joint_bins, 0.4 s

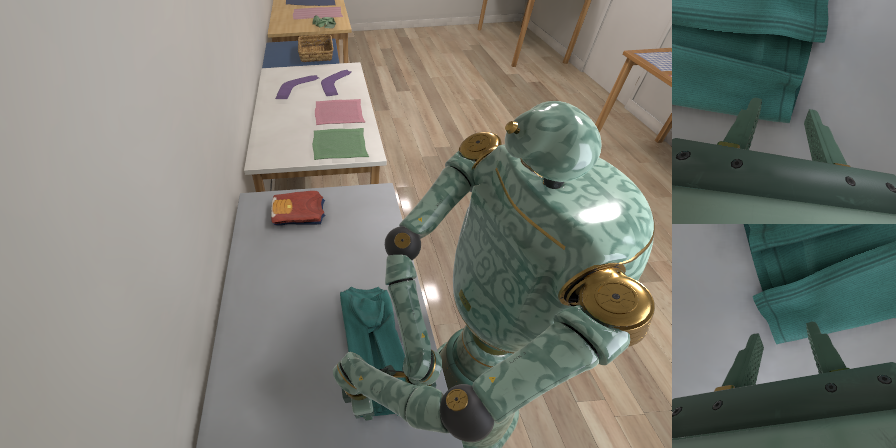R joints 67 -19 -118 61 -125 74 -105, 319 139 44, 0 0 -100, -10 -99 0, 51. L joints 70 17 -108 65 109 -78 -113, 445 123 44, -17 1 -98, 11 99 0, 50. Torso joints 447. Base. Camera 575 518 1135, -13 -70 -70, -98 21 -4

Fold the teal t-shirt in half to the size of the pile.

113 118 129 99 124 135 110 117 118 134 134 127 116 149 113 116 128 128 128 128
